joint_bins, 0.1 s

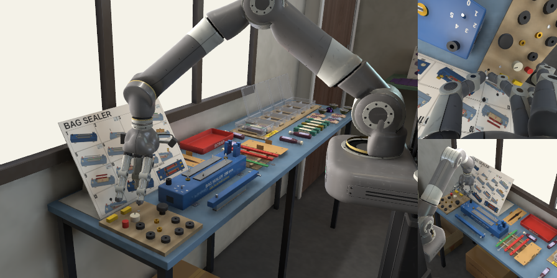R joints 5 47 16 87 -25 55 -99, 679 78 68, 0 7 -100, -12 99 7, 2, tips 0 -15 176, 30 108 170, 0 10 178, -30 108 170. Torso joints 770. Base. Camera 196 1032 595, 27 -90 -34, -96 -29 3

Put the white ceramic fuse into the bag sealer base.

129 125 128 131 128 128 127 0 128 128 128 128 129 126 128 128 128 128 129 126 128 128 128 128
